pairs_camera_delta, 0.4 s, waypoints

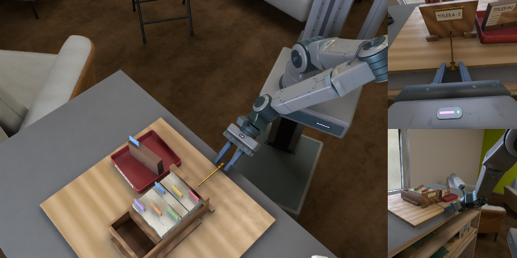R 93 110 1174, -61 79 9, -70 -59 41, 30. Base. Camera 1997, 0 -58 -82

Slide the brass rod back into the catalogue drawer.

position x=-1 y=+1 z=+2 rotation rx=+0.5 ry=-0.2 rz=-0.2 | base forward=+0 left=+0 turn_left=+0.0
